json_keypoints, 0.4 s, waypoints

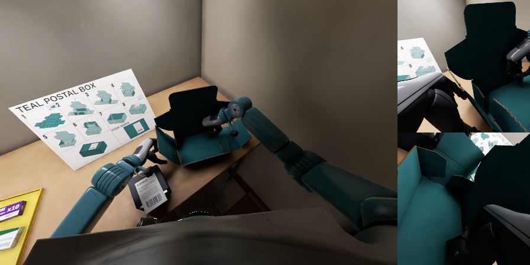R 498 -104 881, 5 -7 -100, 39 92 -4, 0, tips 18 36 106, 20 50 106, 7 45 63. L 397 114 921, 23 -51 -83, -97 -12 -20, 46, tips 14 -2 125, 18 -81 128, 6 -44 74. Base. Head -6 54. Camera 119 -7 1416, 59 -6 -81, -10 -99 0
{"right": {"points": [492.6, -95.6, 1000.4, 494.6, -112.9, 881.2, 502.4, -94.5, 880.4], "thumb": [18.3, 35.6, 105.5], "index": [19.8, 49.8, 106.1], "middle": [6.8, 45.0, 62.6]}, "left": {"points": [368.8, 174.5, 1020.8, 364.6, 110.1, 914.5, 428.4, 117.8, 927.5], "thumb": [14.0, -2.0, 124.9], "index": [17.7, -81.4, 128.0], "middle": [6.2, -43.6, 74.0]}, "base": [0.0, 0.0, 0.000], "head": [-0.101, 0.941]}

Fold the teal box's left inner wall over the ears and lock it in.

{"right": {"points": [493.9, -96.6, 1000.4, 493.0, -114.4, 881.3, 500.8, -96.0, 880.1], "thumb": [20.7, 56.5, 92.8], "index": [23.8, 31.5, 91.8], "middle": [6.7, 44.6, 63.0]}, "left": {"points": [370.0, 174.3, 1020.5, 365.3, 109.8, 914.1, 430.0, 117.6, 927.3], "thumb": [14.0, -1.9, 124.9], "index": [18.3, -82.8, 127.6], "middle": [6.2, -43.6, 73.9]}}
